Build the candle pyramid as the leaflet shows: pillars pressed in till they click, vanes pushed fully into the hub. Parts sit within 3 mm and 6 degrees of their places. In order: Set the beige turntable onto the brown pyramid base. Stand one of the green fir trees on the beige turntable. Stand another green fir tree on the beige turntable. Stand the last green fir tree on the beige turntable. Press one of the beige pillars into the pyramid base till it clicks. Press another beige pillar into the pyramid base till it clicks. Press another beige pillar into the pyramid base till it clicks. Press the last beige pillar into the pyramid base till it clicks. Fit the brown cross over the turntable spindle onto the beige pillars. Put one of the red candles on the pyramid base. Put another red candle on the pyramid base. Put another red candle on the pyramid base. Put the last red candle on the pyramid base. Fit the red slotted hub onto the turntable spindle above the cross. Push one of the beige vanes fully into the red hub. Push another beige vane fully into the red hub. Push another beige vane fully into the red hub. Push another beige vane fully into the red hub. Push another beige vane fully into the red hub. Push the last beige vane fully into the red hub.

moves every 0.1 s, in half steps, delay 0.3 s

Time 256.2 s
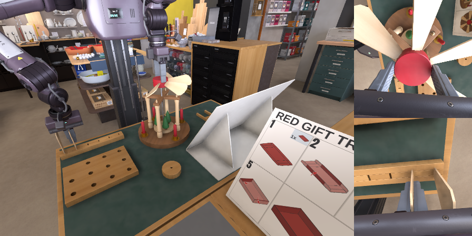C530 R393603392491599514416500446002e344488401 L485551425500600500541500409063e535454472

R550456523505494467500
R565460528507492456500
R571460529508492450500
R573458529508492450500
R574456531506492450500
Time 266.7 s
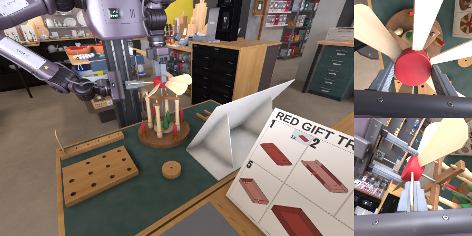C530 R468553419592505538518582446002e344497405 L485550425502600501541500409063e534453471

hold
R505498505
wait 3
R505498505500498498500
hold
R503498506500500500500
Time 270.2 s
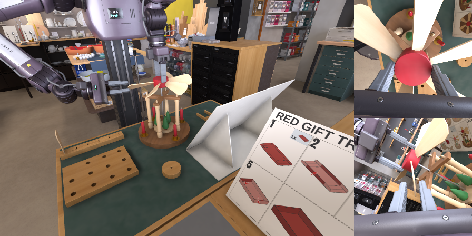C530 R448554413592511537513583445020e333487410 L485550425502600501541500409063e534453471

R439530473494506550500 L503498504500482500500e498498498
R437528473494506550500 L501500504500474500500e493486497
R435528474494506550500 L501500504498468500500
R435528474494506550500 L501498504498464500500
R435526474494506550500 L501498504500462500500e500504498
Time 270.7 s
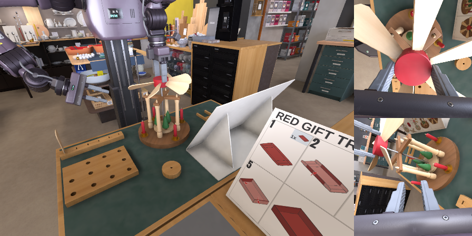C530 R430562405581551530473577442026e325474417 L485550425501600501552500414063e533452471

R433526472493506548500 L500500502500462500500
R431526472494506550500 L498498502500464500500
R431524474494506550500 L499498504498464500500
R431522474494506550500 L501500504498464500500e500504500
R431522474494506550500 L501500504500464500500e493490497
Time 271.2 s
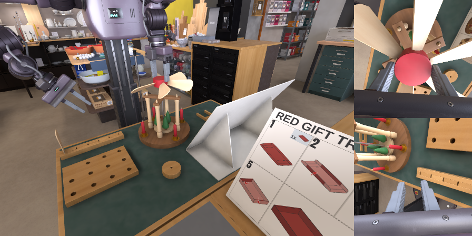C530 R413569398554581523441556441026e324471419 L485550425501600501576500435063e534452471

R433522472494506550500 L501498504500464500500e493488497
R431522472496506549500 L500498502498462500500
R435524474495506547500 L500498502498462500500
R453528481494504537500 L501500504500468502500
R477532493497502519500 L501498504500474502500
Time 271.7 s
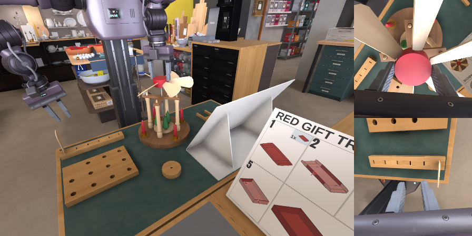C530 R393576390512598517420519444026e327474414 L485550425501600500594499466063e534452472

R494526503499500506500 L499498504500482500500
R501512504
hold
R501500504
hold
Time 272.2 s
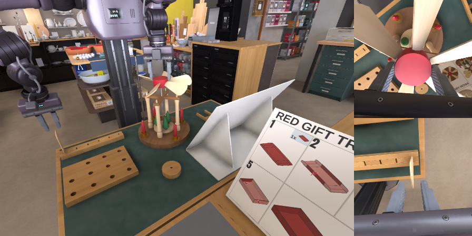C530 R384583386490599514416500445026e334481408 L485551425500600500600500491063e535454472

hold
R501514504
R501530504
R500542502
R500550500e518518487
R500554502e524520484
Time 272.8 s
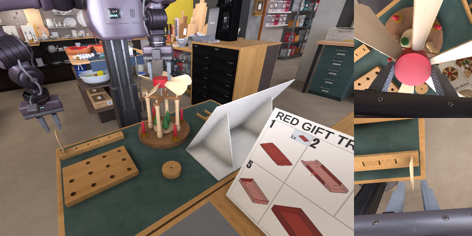C530 R384587386491599514416500445026e334482407 L485550425500600500600500490063e535454472

R500552502
R501544504
R501530504
R500512502
hold
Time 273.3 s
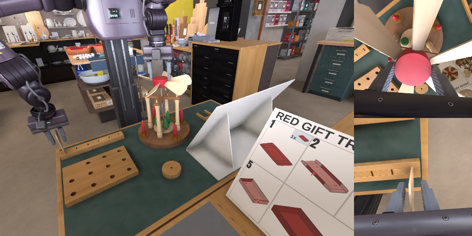C530 R384601386490598515416500445026e339487405 L485550425500600500600500490063e535454472

R501498504
R501498504500500500474
hold
hold
hold
hold
